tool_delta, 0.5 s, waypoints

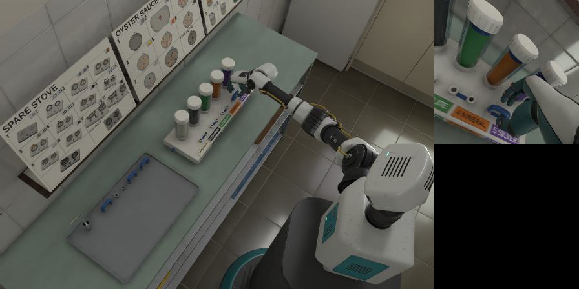R 189 1398 1106, -3 100 2, -81 -3 58, 27, tips 15 25 124, 24 68 125, 6 68 125, -10 40 62, -21 40 56. Base. Camera 1485, 6 86 51, 100 -8 0

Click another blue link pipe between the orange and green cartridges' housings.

R502501463500500500501t500500500i499501500m500500500r500500503l500500503 B500500500
